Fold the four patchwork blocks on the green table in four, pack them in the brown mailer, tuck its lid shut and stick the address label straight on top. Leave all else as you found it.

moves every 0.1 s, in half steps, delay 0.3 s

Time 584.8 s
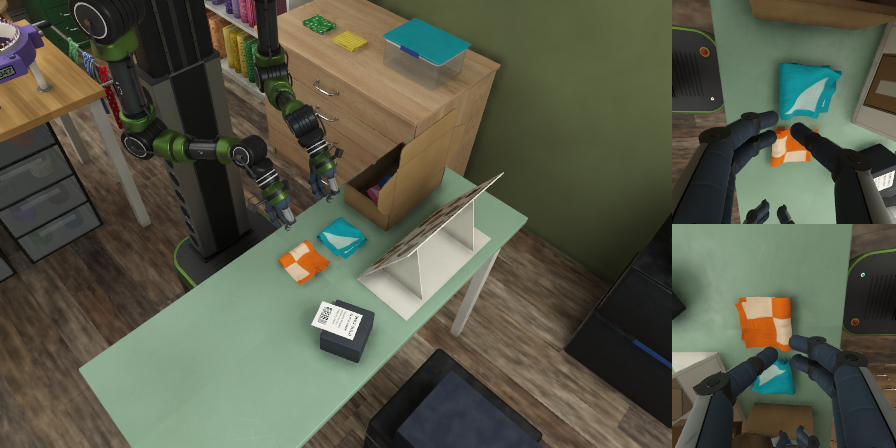C551 R475772470516598491431517571012t500485645i512514646m488514647e373734519 L504771498509598484569483430013t500515645i512486647m488486647e455734600

R545578468 L544578463
R527584481498500499500 L527584476498494499500
R515586490 L514588487
R504578497 L505580496498496499500
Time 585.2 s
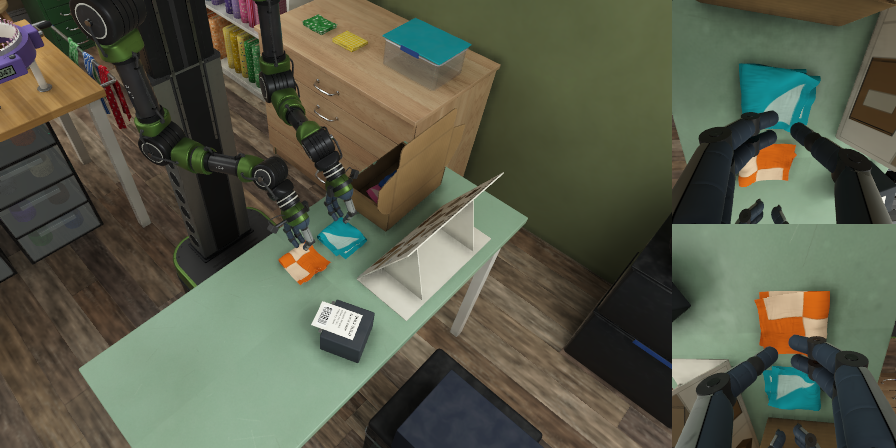C551 R487783461515599491431517571012t500485645i512514646m488514647e386734514 L516783487510599486572483433013t500515645i512486647m488486647e461734587

R498564503 L498566503
R495542504 L495542504
hold
hold
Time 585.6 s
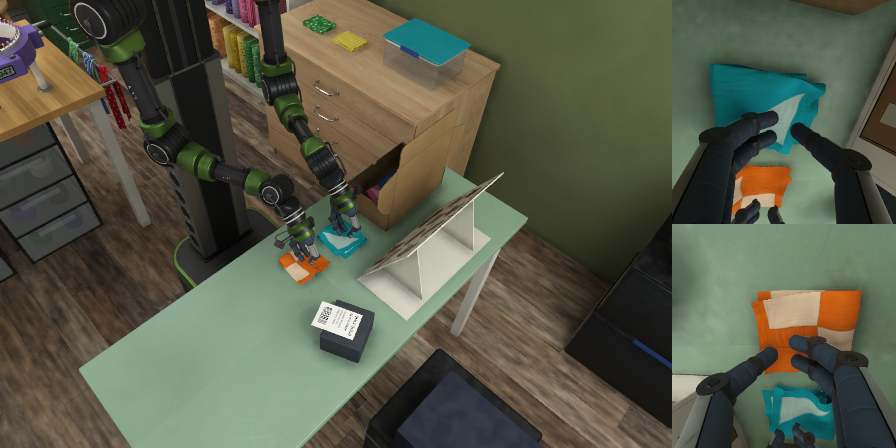C551 R490796460515598490431517570012t500485645i512514646m488514647e391733512 L518796485510598486574483435013t500515645i512486647m488486647e463733582

hold
hold
hold
hold
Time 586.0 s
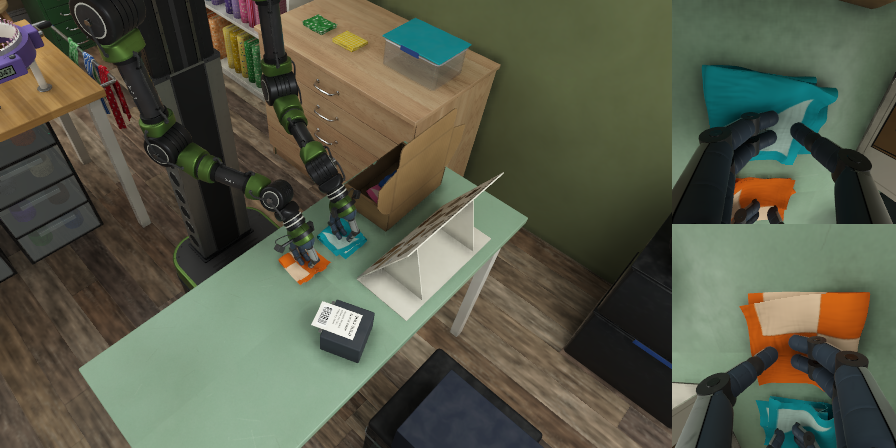C551 R490800460515598490431518570012t500485645i512514646m488514647e391733512 L518800485511598485574482435013t500515645i512486647m488486647e463733582

hold
R498498499 L498498499
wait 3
L499500502
R497504501 L499504502
R497508501 L499506502
R497510501
R499508502
